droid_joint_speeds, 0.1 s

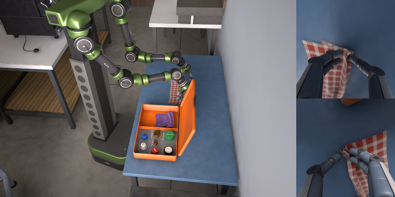R joints -33 25 67 156 60 40, 603 77 24, 0 0 -100, -100 1 0, 20, tips 0 -19 145, 12 18 147, -12 17 146. L joints 6 2 98 -9 -62 -166, 545 282 24, 0 0 -100, 95 31 0, 20, tips 0 19 145, 12 -18 147, -12 -18 146. Torso joints 673. Base. Camera 927 -1199 1334, -31 64 -70, 92 39 -5

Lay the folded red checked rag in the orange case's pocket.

[-0.01, -0.01, 0.26, 0.05, 0.23, -0.11, 0.82, 0.000, 0.012, -0.005, 0.000, -0.011, -0.003, 0.000, 0.000, 0.000, 0.01, 0.00, 0.25, 0.03, -0.24, -0.05, 0.82, 0.000, 0.000, 0.000, 0.000, 0.000, 0.000, 0.000, 0.000, 0.000, 0.000, 0.000, 0.000, 0.00]
